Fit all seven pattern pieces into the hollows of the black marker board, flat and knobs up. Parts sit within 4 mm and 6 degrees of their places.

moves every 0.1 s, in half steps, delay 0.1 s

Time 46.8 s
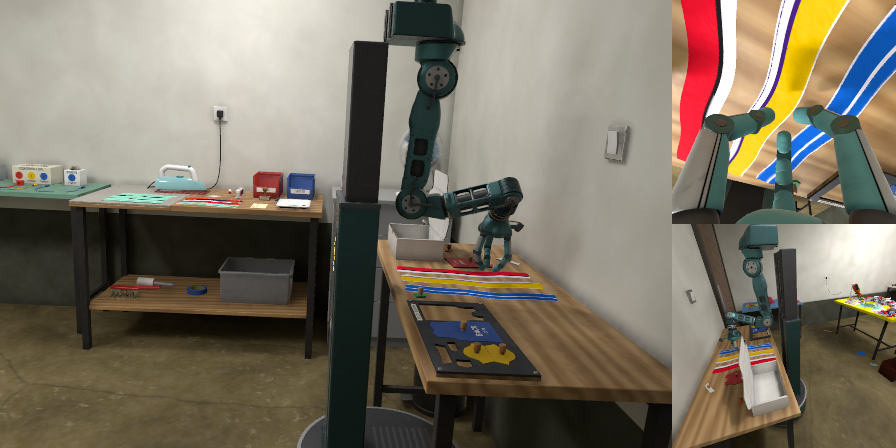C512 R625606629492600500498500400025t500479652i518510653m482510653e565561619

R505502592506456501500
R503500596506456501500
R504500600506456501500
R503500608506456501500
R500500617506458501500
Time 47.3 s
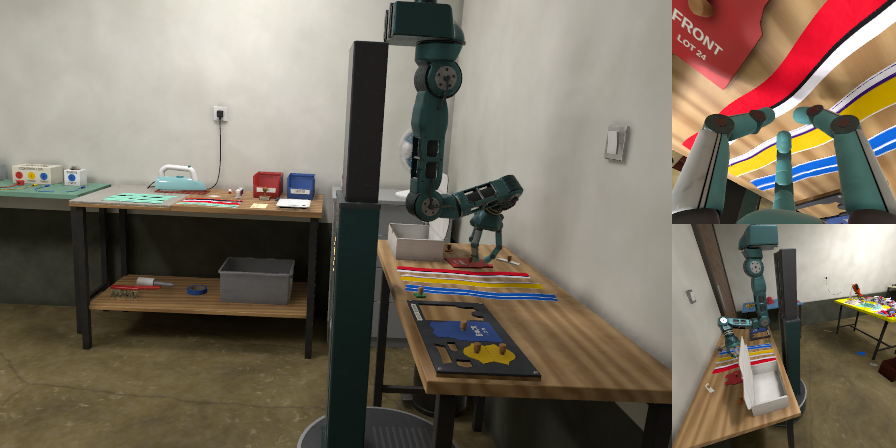C512 R625606654491600500538504408025t500479652i518510653m482510653e576561619

R499498625506460501500
R497498629506466501500
R495496631506470503500
R495496629504476504500
R497494625504484502500
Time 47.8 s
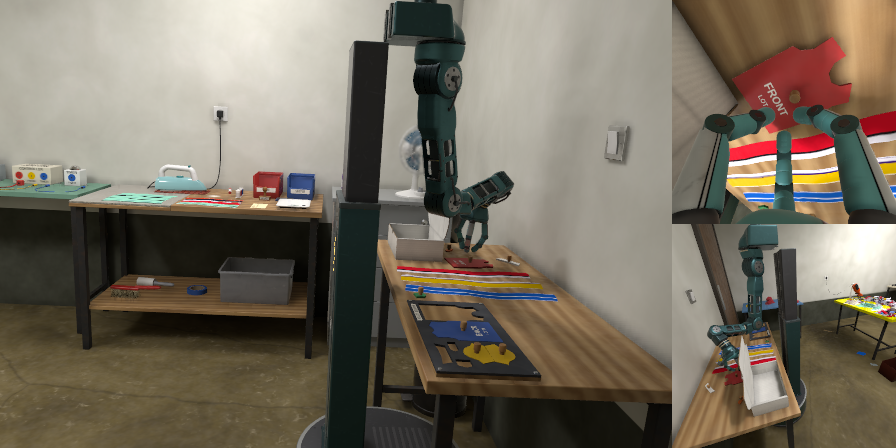C512 R623606686489599500566507425025t500479652i518510653m482510653e592558634

R496494619504488502500
R497496609504492502500
R496498601
R494502585502498500500
R494504569
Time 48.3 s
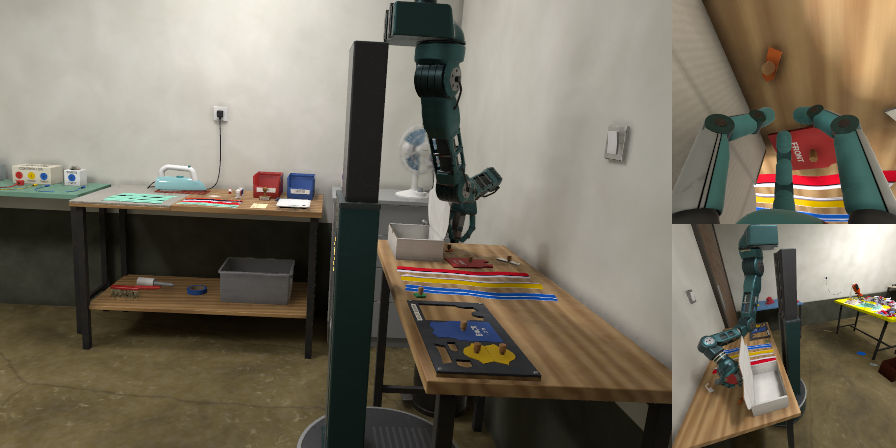C512 R621605715488599500572509431025t500479652i518510653m482510653e600550652

R494506549
R496506531
R498506514
hold
R500500500
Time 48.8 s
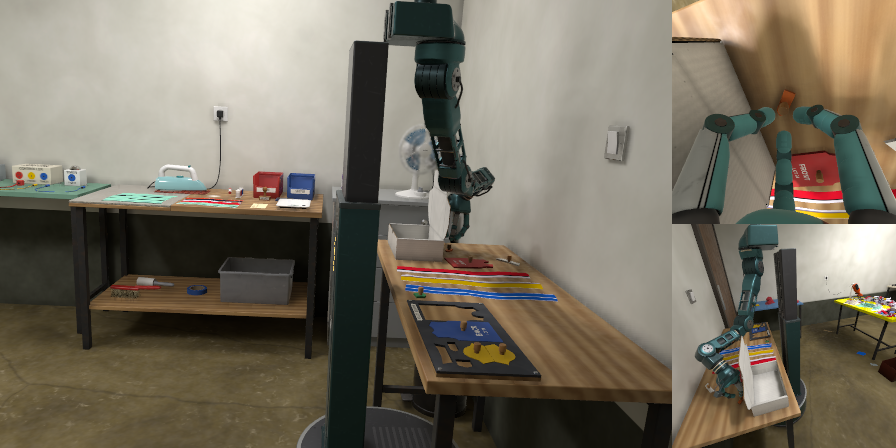C512 R620607724488599501572509431025t500479652i518510653m482510653e602546658

hold
R500502498
R498518498
R496536498
R494540499
R496532500t500502500i497498500m503498500
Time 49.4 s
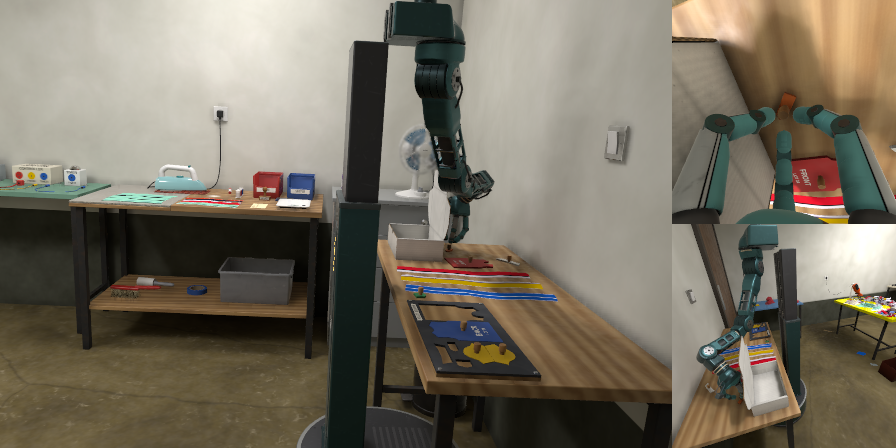C512 R619612724488599501572509431025t500479652i518510653m482510653e602546658

R498520500t500504500i495497500m505497500
R498512500
Rt500504501i495497500m505497500
Rt500504501i495497500m505497500
Rt500505500i495497500m505497500
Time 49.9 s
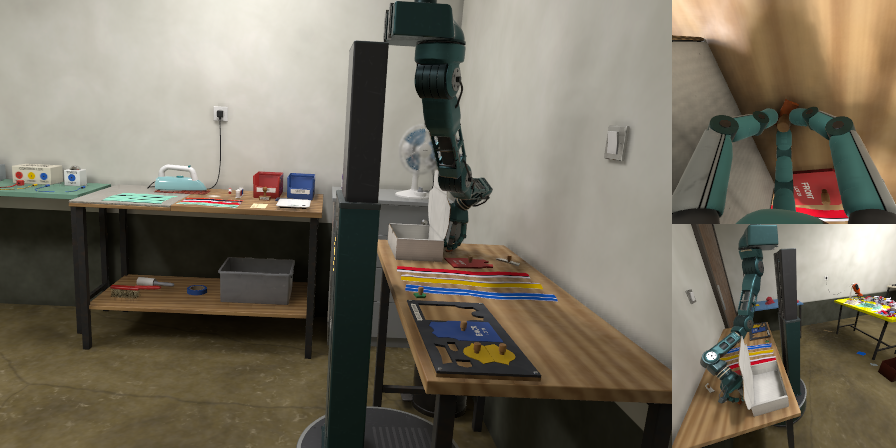C512 R619616724488599501572509431014t500484653i513507653m488507653e602546659

Rt500502499i498499499m502499499
Rt500511494i486492491m514492491
Rt500521487i474485480m526485480
R500498500t500528481i466481470m534481470
R502480500t500527483i467481472m533481472
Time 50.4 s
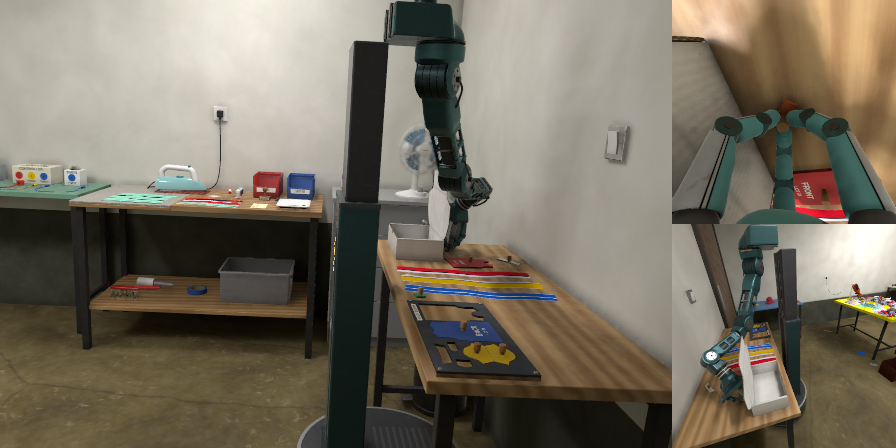C512 R619616724488599501572509431008t500487652i510506652m490506652e602546659

R506460497
R515448492504496498500
R524446485507492495500
R537460473513486488500
R548478462516480482500
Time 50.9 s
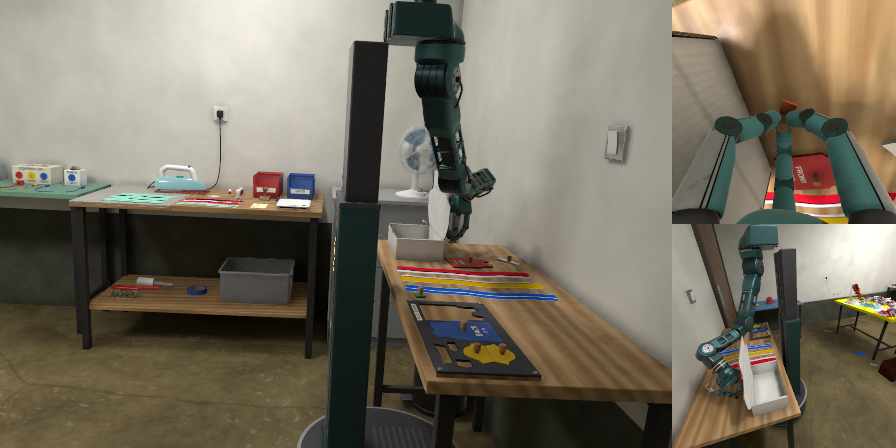C512 R623605722491599505575510435007t500487652i510506652m490506652e602548654

R556492447521474475500
R561498436525470471500
R558500427524468467500
R555498419520468465500
R550498410516470462500
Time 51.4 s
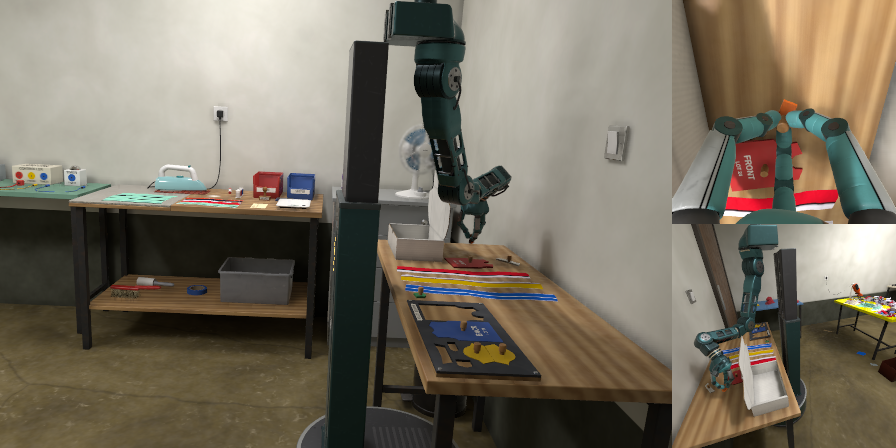C512 R638603707512596526590500457007t500487652i510506652m490506652e598555639

R547498402509474461500
R543500390502480462500
R543502382494486462500
R540504377484494466500
R538506377478502470500
